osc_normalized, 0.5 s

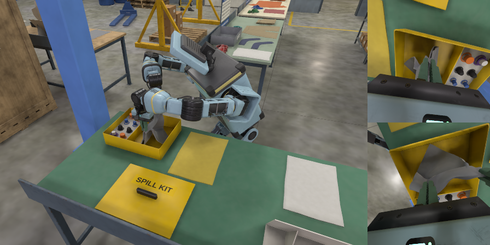R 446 -14 196, 0 0 -100, 70 72 0, 2. L 557 82 167, 0 0 -100, 71 -71 0, 6. Base. Camera 753 1164 996, -30 -75 -59, -92 38 -1

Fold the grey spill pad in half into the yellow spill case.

[-0.022, 0.043, 0.354, 0.000, 0.000, 0.000, 0.98, -0.055, 0.043, 0.324, 0.000, 0.000, 0.000, 0.93, 0.000, 0.000, 0.000]
